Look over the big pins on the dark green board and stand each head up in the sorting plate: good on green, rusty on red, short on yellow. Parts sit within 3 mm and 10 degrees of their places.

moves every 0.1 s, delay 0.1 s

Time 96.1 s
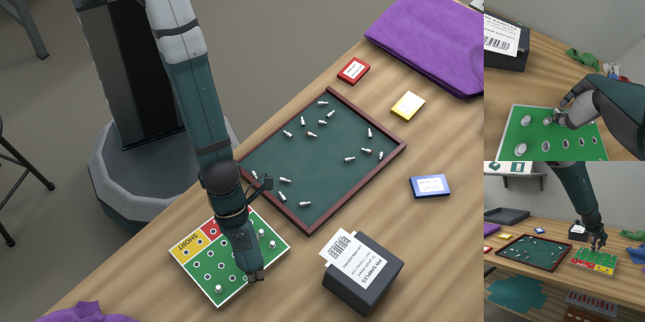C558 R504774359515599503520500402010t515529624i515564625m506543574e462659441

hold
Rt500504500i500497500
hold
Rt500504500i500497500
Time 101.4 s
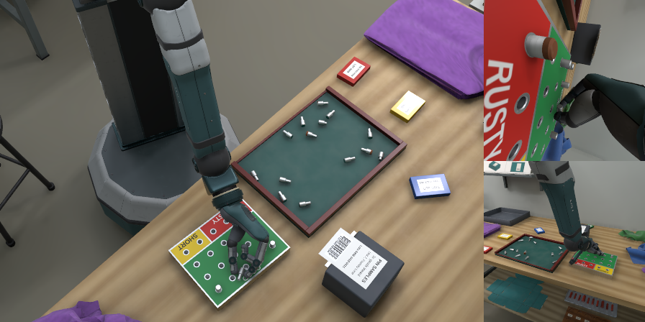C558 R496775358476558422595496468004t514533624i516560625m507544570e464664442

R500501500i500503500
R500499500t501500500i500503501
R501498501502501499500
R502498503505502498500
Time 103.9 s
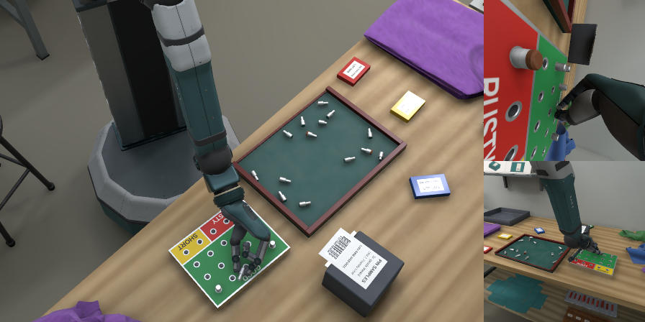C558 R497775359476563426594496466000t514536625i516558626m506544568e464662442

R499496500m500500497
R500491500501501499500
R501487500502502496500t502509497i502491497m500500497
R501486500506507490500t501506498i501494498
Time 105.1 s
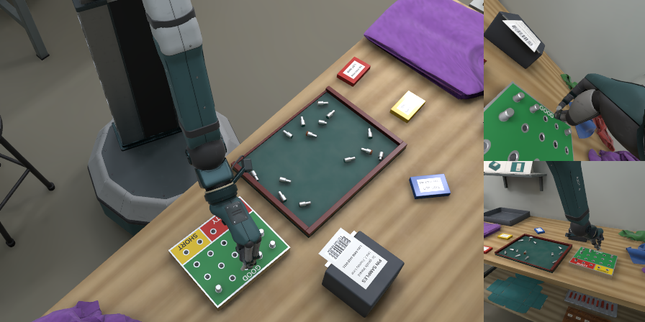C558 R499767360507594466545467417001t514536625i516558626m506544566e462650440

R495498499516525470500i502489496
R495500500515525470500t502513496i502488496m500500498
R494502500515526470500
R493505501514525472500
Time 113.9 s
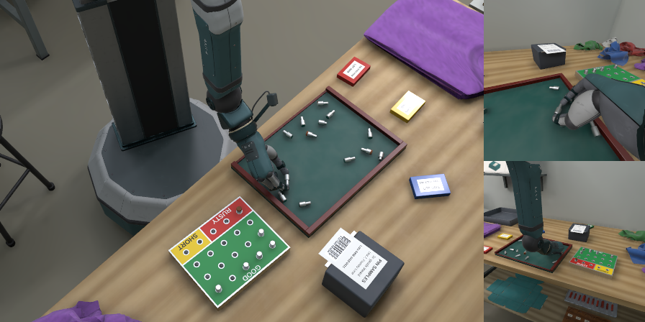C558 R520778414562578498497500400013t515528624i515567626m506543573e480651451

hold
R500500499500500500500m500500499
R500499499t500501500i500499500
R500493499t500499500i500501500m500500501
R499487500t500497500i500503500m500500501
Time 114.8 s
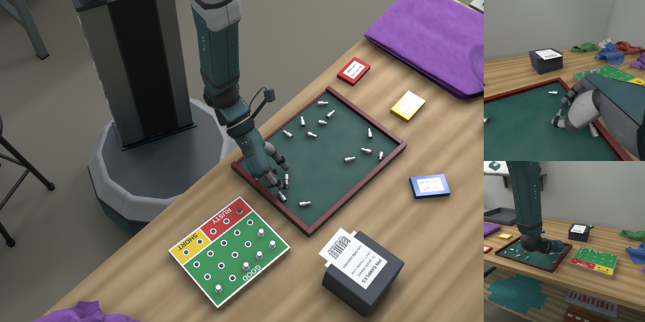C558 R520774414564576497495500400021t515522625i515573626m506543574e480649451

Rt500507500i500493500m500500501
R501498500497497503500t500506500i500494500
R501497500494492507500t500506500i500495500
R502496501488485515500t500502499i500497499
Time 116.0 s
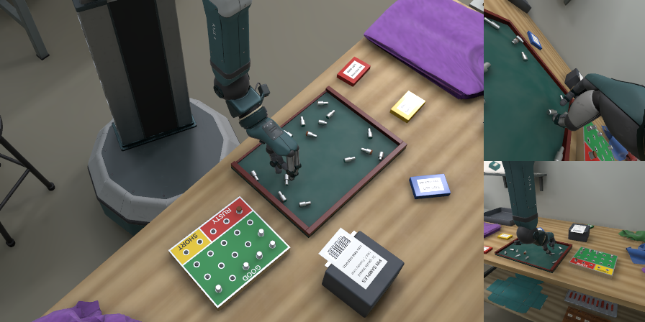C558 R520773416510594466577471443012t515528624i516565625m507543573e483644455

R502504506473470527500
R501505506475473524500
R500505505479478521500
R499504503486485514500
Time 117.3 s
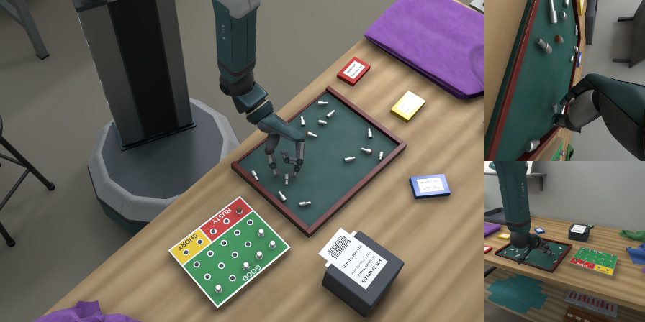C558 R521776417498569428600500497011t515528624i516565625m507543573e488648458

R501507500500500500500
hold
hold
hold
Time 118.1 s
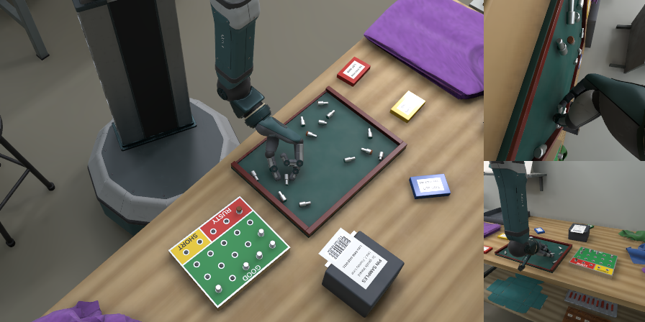C558 R521779417503560420600497502008t514529624i515561626m507543574e488655458

Rt502506500i501494500
Rt502506500i501493500
Rt501506500i501492499
Rt501503499i501495498
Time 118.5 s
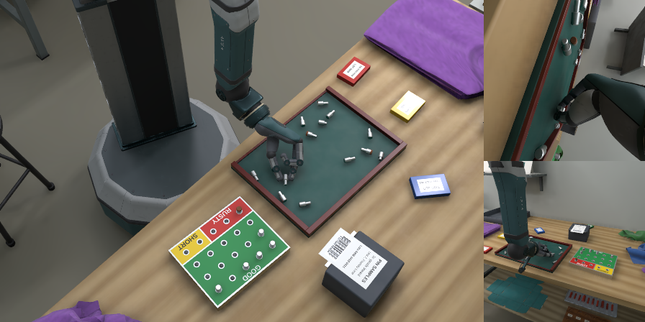C558 R521779417504558419600496502002t514533625i516558627m507543575e488658459

R499501500t502507498i502492497m500500498
R499498500t502510496i502488495m500500497
R499494500t502511496i502487495m500500497
R500488500501501499500t501509497i501489496m500500497
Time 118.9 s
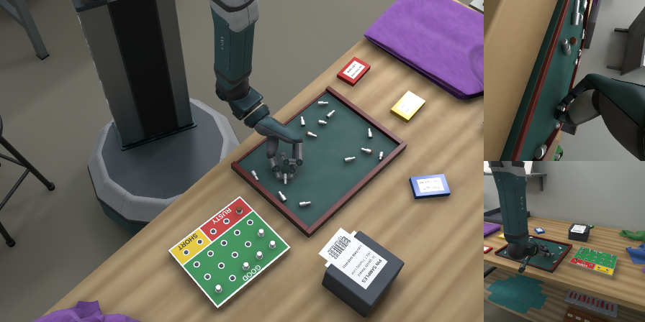C558 R521778417504558419600496502001t515534624i516556626m507543572e488657459

R501483499504503497500t501506498i501494498m500500497
R501481498511508491500t501506499i501495499m500500497
R502481496518514486500m500500497
R502483494523518482500
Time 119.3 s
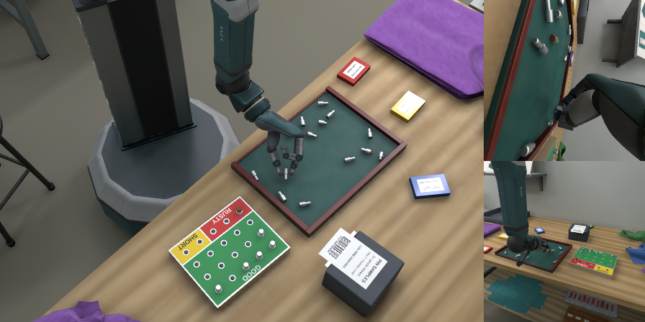C558 R521772417503566425599488494001t515533624i516556626m507543569e488651458

R502484493526520480500m500501498
R500487493526522479500
R499488492525523479500
R498490492525523479500t501506498i501494498
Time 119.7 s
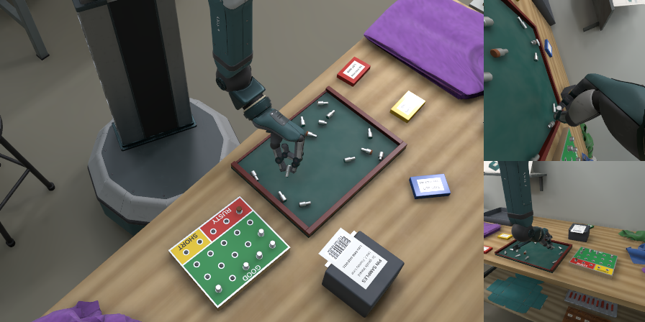C558 R522767416508587452586470459002t515534625i516556626m507544567e485641457

R498491492524523479500
R497493491524524479500
R495495490523525479500
R493496486522526479500
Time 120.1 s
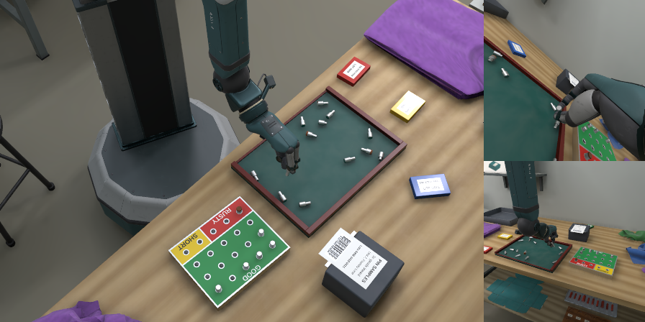C558 R522764413524595478556469424002t515533624i516556626m507544567e482636455

R490497480521526480500
R486499469520528480500
R481501457518528481500
R475502447514527484500t501508498i501493498
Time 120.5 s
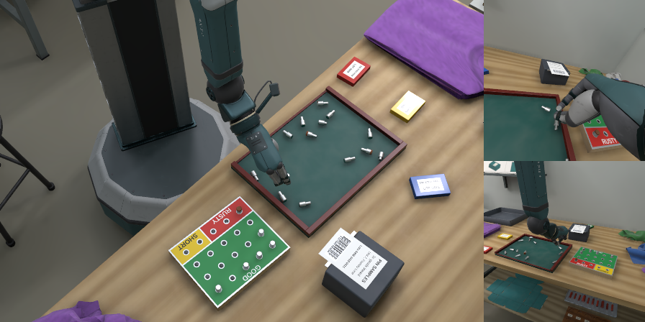C558 R518763404545589493515484402002t515533624i516556626m507544567e477636451

R471503441510524487500t501509498i501492497m500500499
R467503439506520492500t501510497i501491496m500500498
R464503439503515496500t501510497i501490496m500500497
R461504440501512499500t501512496i502489496
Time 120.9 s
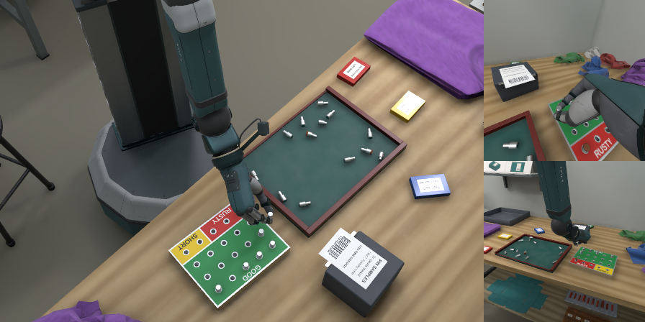C558 R508764381557582488483498402001t515534624i516556626m507544565e468641444

R460506442500510500500m500501498
R462509449499509501500t501511497
R467513460499507501500
R478513477
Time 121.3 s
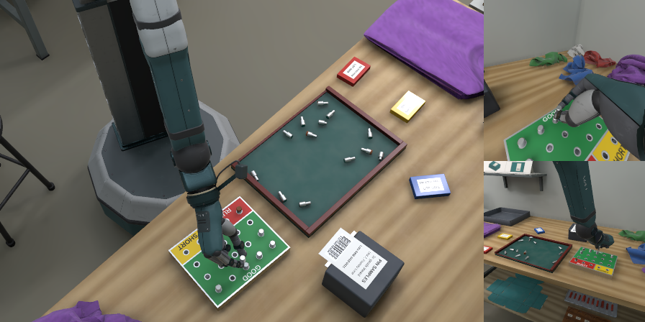C558 R494767359555581481469499405001t514534624i516556626m507545563e457649439

R490510491
hold
Rt502508498i501492498
R499500500t501505499i500495499m500499501
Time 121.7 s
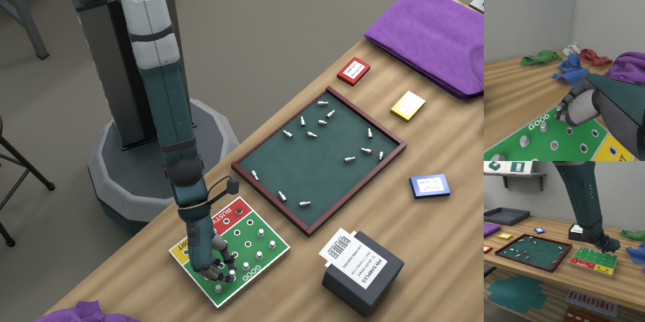C558 R490770355554582479467498406002t514534624i516556626m507545563e454655438

Rm500499502
R500501500m500499503
R500505500i501494498
R500509500
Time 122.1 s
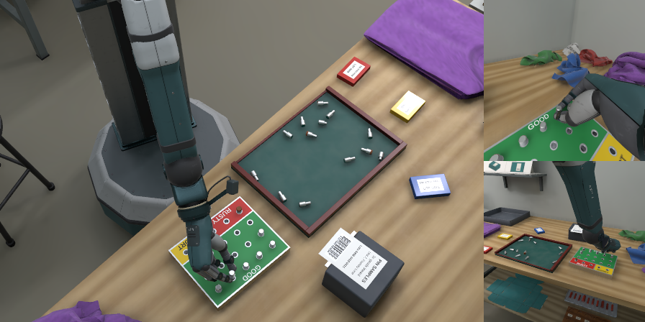C558 R490771355554582479467498406002t515534625i516556626m507544565e454655438

R499508501
R500503500499500500500
hold
R500500500
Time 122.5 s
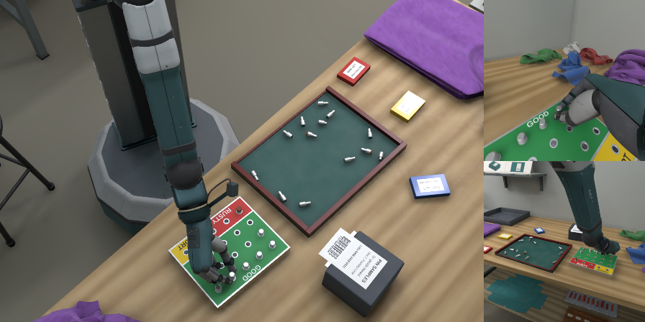C558 R490773355554581479467497405002t515533625i516556626m507544566e454658438

hold
R499501500
R500503500
R500503500
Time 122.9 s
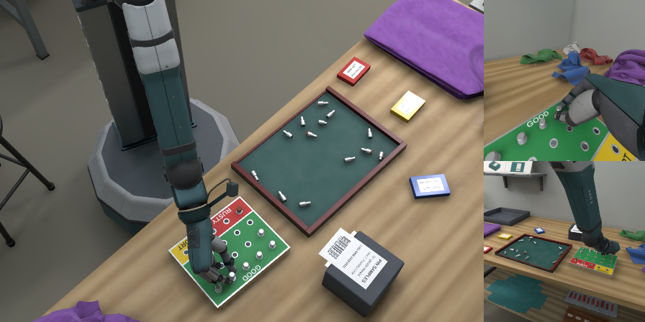C558 R490773355554581479467497405002t515533625i516556626m507544566e454658438

R500503500
hold
hold
hold
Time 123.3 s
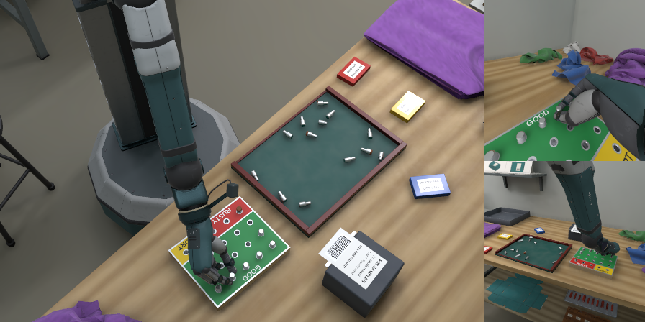C558 R490774355554581479467497405002t515533625i516556626m507544566e454659438

R500501500t500503499i500497499
Rt499500500i500499500
Rt500498500i500502500
Rt500495500i500504500
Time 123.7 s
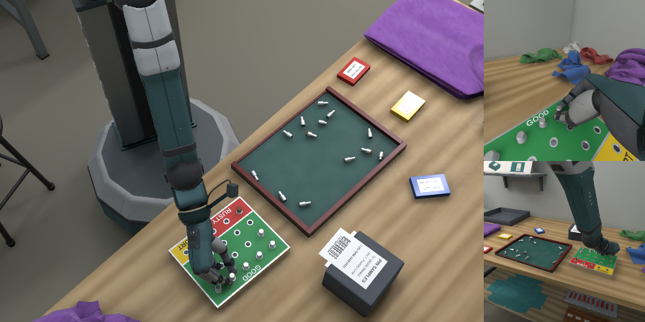C558 R490774355554581479467497405003t515533625i516557626m507544566e454659438

Rt500493500i499508499m500500502
Rm500499505
Ri499504500
R500499500t499496500m499500505
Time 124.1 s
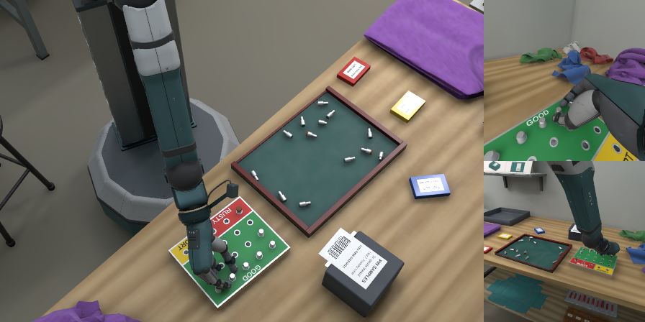C558 R490774355554581479467497405011t516528625i515564625m507544569e454659438

R500492500m499500502
R503484502500499500500m500500502
R517479514500495502500t500503500m500500502
R534479528501490504500t500504500
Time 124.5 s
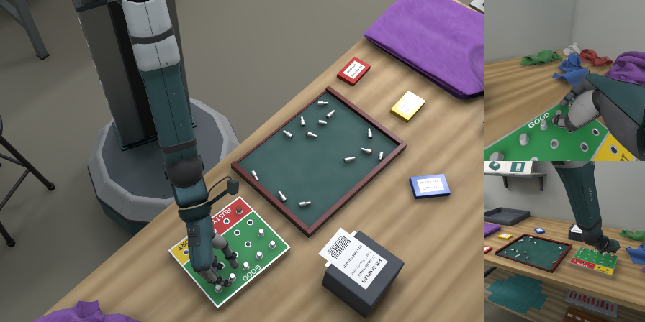C558 R491770355554582479468497405014t515525625i515565626m506543573e454656438

R547484540501486506500
R551489547501484507500
R552494552501483507500
R551495554500482507500
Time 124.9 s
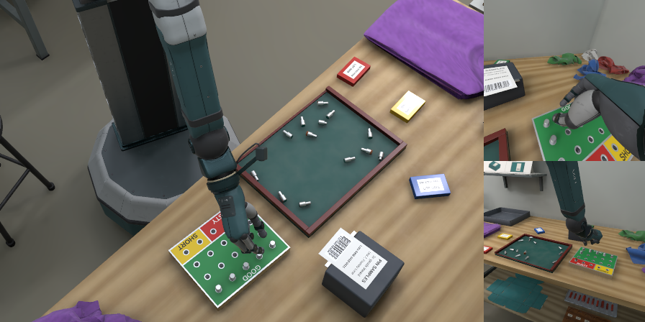C558 R508765372550586490488496401010t515529625i515564626m506543574e463645442

R549497557500482507500
R546498560500482507500
R543499562500482507500
R540500563499481507500
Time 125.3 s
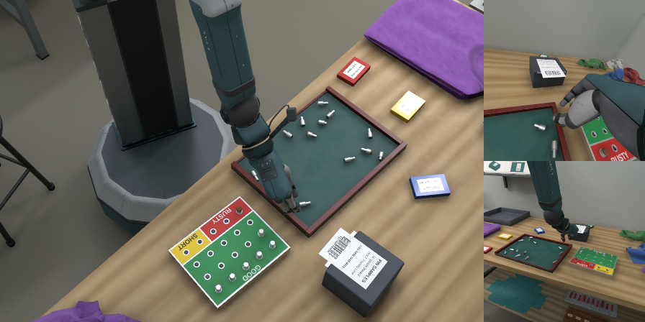C558 R526764395542591502513496401010t515529625i515564626m506543574e475638449

R537501566499481507500
R533502567499481507500
R530504569499480507500
R526506571499480507500
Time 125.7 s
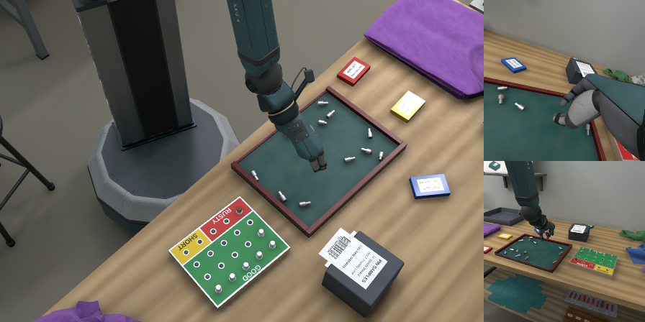C558 R539764422531595510540497408010t515529625i515564626m506543574e486634460

R523507572498479506500
R519509571498479506500
R513515565498481506500
R509519556498484505500
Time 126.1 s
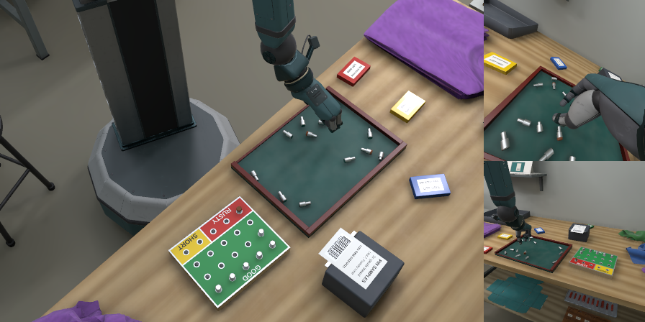C558 R547768449518597514565499424010t515529625i515564626m506543574e496632472

R505517535499490503500
R503512516
hold
hold
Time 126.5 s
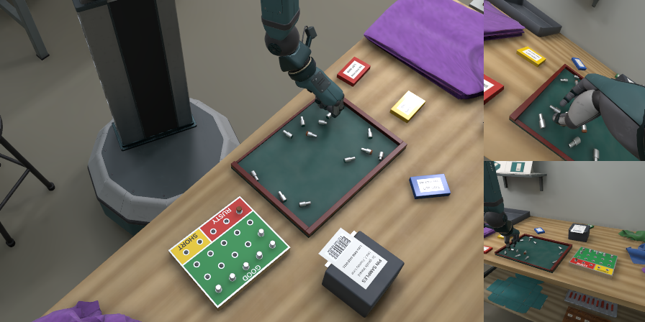C558 R548774461513598514573500432010t515529625i515564626m506543574e502637479

hold
hold
R503504498
R505508496
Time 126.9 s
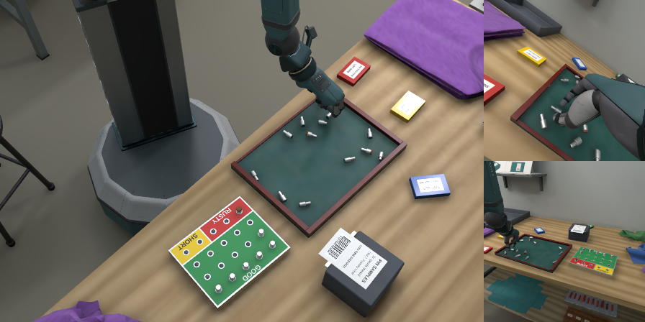C558 R548774462513598515573500432010t515529625i515564626m506543574e502637479

R503510496
R501507498
R500504499
R500501500
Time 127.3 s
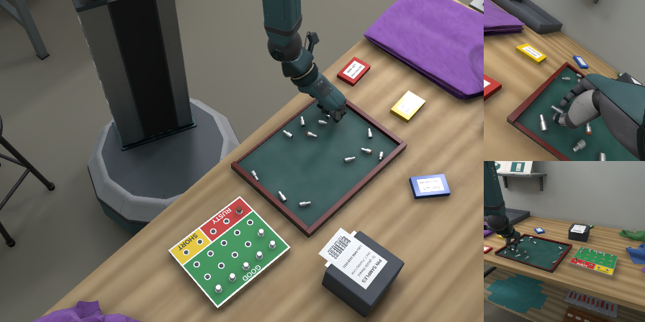C558 R550778460513598515573500432010t515529625i515564626m506543574e502640479

hold
hold
Rt500505500i501493500
hold
Rt500505500i501492500
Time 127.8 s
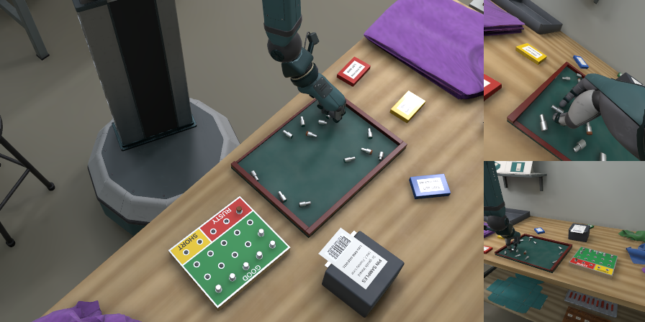C558 R550778460513598514573500432006t515531625i515561626m506543574e502641479

Rt500505500i501493500
Rt500503500i500497500
Rt500501499i500497498
R500501500501501499500m500500499
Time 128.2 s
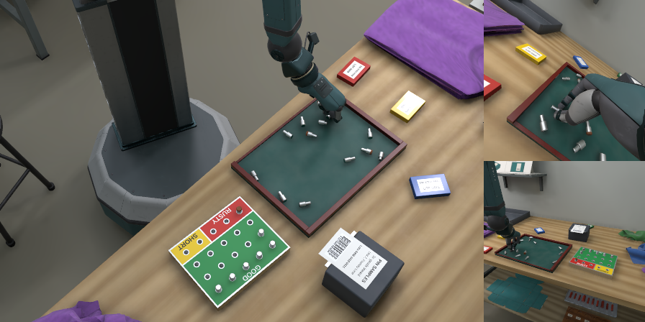C558 R550777460513598514573500432001t515534625i516556627m506543574e502641479

R499501499504507496500
R498500499508514491500
R496501499512522484500
R494502499515527478500
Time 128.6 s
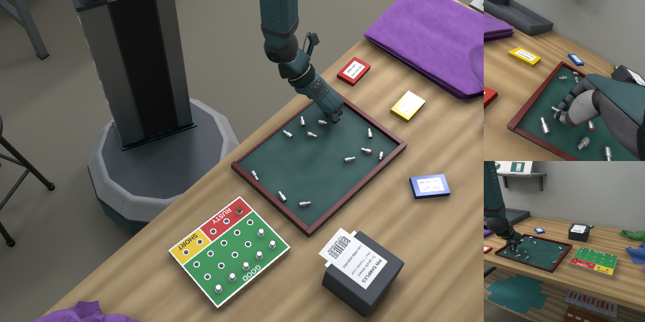C558 R550778460524595519563500423002t515533624i516556625m506544573e502642478

R493504499515527473500
R493504499514524470500
R494504500510518474500
R496503500507511481500
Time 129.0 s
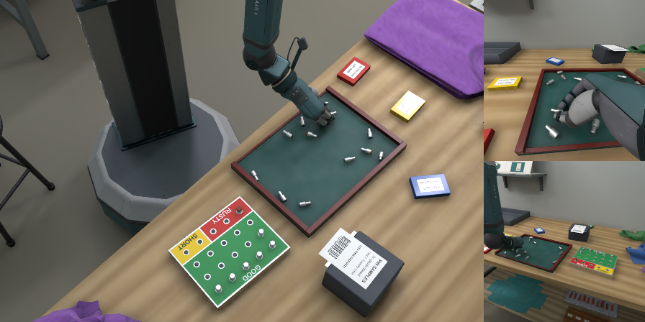C558 R549778460564574521532500405002t515533624i516556625m506544573e502651477

R498502500503505490500
hold
R499501500500500499500
hold
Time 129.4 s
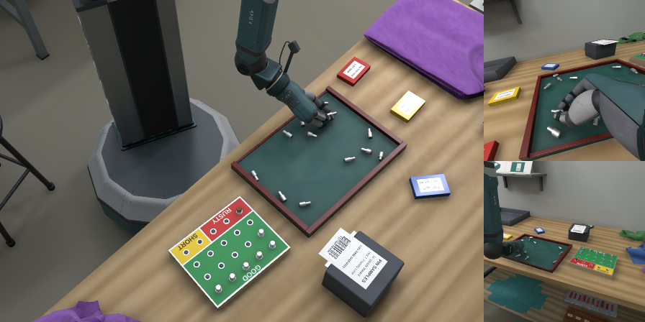C558 R549778460574565519525500403002t515533624i516556625m506544573e502658476

hold
R500500500i500499500m500500499
R500498500t500501500
R500493500t500499500i500501500m500500501
R500489500t500496500i500503500m500500501
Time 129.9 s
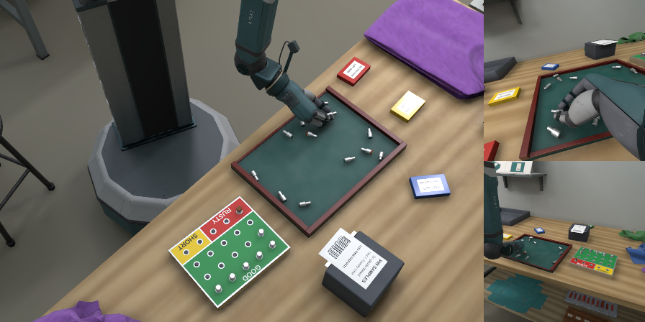C558 R548778460574565519525500403002t515533624i516556625m506544573e502658476

R501491500t500492500i499510500
R500496500t500488500i499516500
Rt500491500
hold
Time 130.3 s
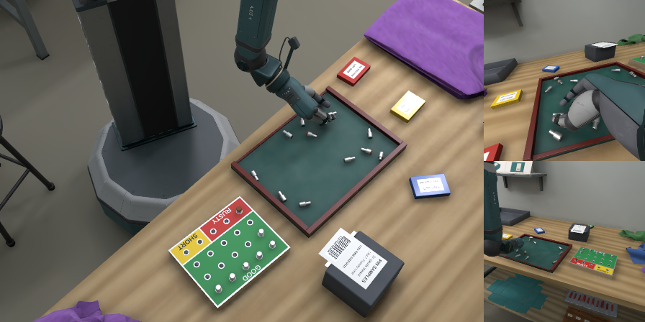C558 R548775460574565519525500403017t515524624i515567625m506544574e502655476

Rm500500501
R500499500499500500500
R501498500496497502500
R501497500492494505500
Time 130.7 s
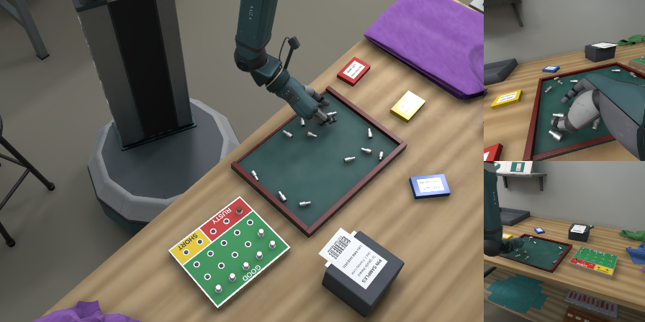C558 R548775460574565519526499403022t515521624i515572625m506544574e502655476

R502496501484488510500
R503495502477482515500
R504495503472477519500
R505495504469475520500
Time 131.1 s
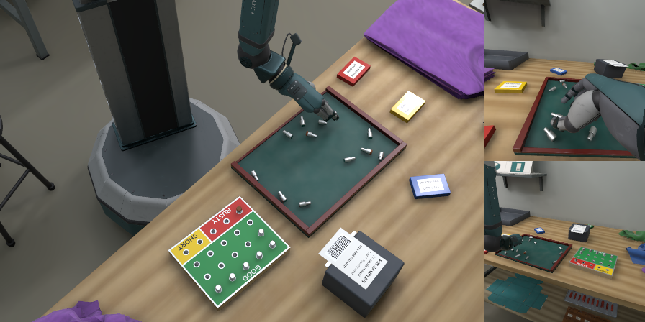C558 R549774460558580513545482413022t515521624i515573625m506544574e502651477

R505497505468473520500
R505498505468472520500
R505499506468472519500
R504500506467471519500
